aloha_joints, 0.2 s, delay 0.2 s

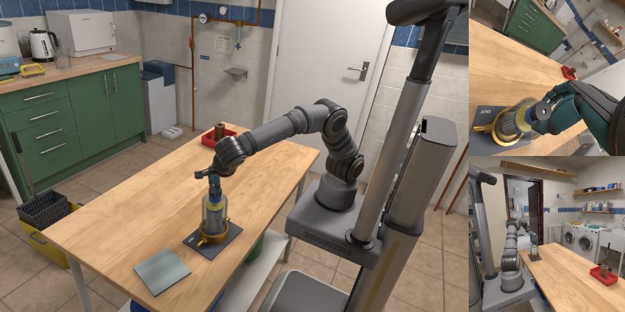R joints -69 31 -9 72 -30 89 110, 357 358 1011, -1 0 -100, 70 -71 0, 38, tips 12 14 104, 18 65 105, 3 64 105. Torso joints 510. Base. Camera -34 975 1558, 41 -76 -50, -86 -50 6
[-1.203, 0.545, -0.153, 1.260, -0.531, 1.546, 1.922, 0.47, 0.012, 0.014, 0.104, 0.018, 0.065, 0.105, 0.003, 0.064, 0.105, 0.510, 0.000, 0.000, 0.000]

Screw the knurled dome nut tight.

[-1.084, 0.168, -0.060, 1.784, -0.632, 0.830, 1.186, 0.57, 0.013, 0.010, 0.105, 0.018, 0.067, 0.105, 0.004, 0.068, 0.105, 0.510, 0.000, 0.000, 0.000]
